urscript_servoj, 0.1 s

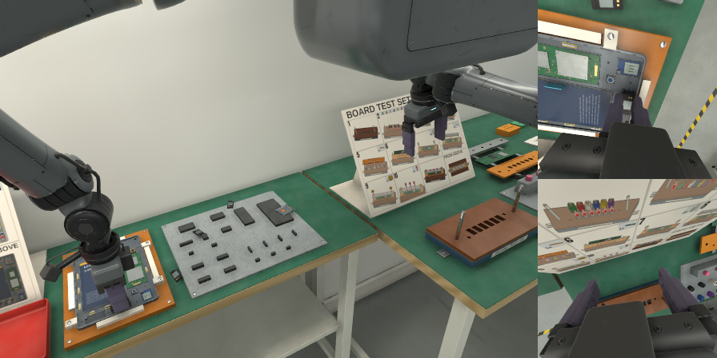R joints -35 10 7 134 3 -100 -1, 239 -351 175, 1 -20 -98, -4 -98 20, 94. L joints 35 76 -92 99 -35 -19 13, 246 465 31, 0 1 -100, -100 0 0, 17. Torso joints 598. Base. Camera -362 405 587, 78 -38 -49, -46 -89 -6
servoj([-0.6041, 0.1705, 0.1308, 2.3475, 0.0472, -1.7466, -0.0177]) # right
rq_move(0) # right
servoj([0.6160, 1.3284, -1.6130, 1.7262, -0.6101, -0.3382, 0.2296]) # left
rq_move(208) # left
set_torso([0.598])
set_base([0.000, 0.000, 0.0000])

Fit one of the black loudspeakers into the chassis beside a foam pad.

servoj([0.6151, 1.3214, -1.6129, 1.7194, -0.6096, -0.3384, 0.2300]) # left
rq_move(220) # left
